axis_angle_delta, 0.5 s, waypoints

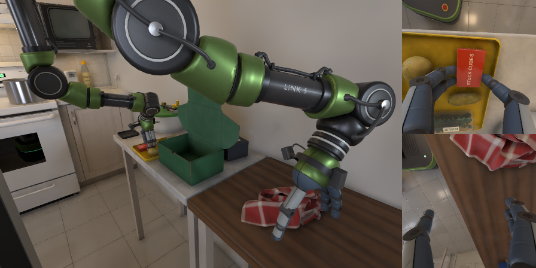R 569 -399 125, 0 0 -100, 100 0 0, 126, tips 0 -75 146, 12 74 147, -12 74 147. L 401 347 25, -2 9 -100, -18 98 9, 43, tips 0 31 145, 12 -29 147, -12 -29 147. Base. Camera 250 -603 436, 39 85 -36, 91 -42 -2

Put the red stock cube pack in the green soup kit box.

right position: 0.0 0.0 0.0
left position: 0.0 0.0 0.0; rotation: 0.97 -0.25 0.00 0.1; gripper: 2.6; thumb: 0.0 -0.9 -0.2; index: 0.0 0.9 -0.2; middle: 0.0 0.9 -0.2
base: 0.0 0.0 0.0
